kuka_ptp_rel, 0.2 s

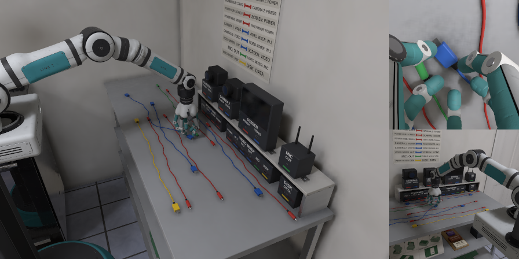R joints -10 69 57 -1 54 -101, 744 123 36, 0 -1 -100, -37 93 -1, 51, tips 0 -44 147, 20 -6 146, 17 23 147, -17 23 147, -20 -6 146. Torso joints 790. Base. Camera 324 -932 755, 34 78 -53, 92 -40 0

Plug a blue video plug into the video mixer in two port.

PTP_REL {A1 -0.04, A2 1.21, A3 -0.72, A4 -0.01, A5 -0.50, A6 0.05}
GRIP(51.7)
